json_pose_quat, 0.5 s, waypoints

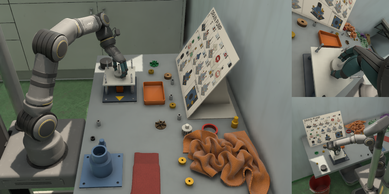R 322 303 80, -2 -1 -100, 61 -79 -1, 40, tips 13 13 105, 18 66 105, 3 65 105. Base. Camera 410 -754 809, 1 77 -63, 100 -3 -1
{"arm": {"position": [0.322, 0.303, 0.080], "rotation": [0.001, 0.946, 0.323, -0.013], "gripper": 0.040, "thumb": [0.013, 0.013, 0.105], "index": [0.018, 0.066, 0.105], "middle": [0.003, 0.065, 0.105]}, "base": [0.000, 0.000, 0.000]}

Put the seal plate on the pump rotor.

{"arm": {"position": [0.340, 0.222, 0.091], "rotation": [0.003, 0.913, 0.408, -0.012], "gripper": 0.073, "thumb": [0.013, -0.004, 0.104], "index": [0.018, 0.082, 0.105], "middle": [0.003, 0.081, 0.105]}}
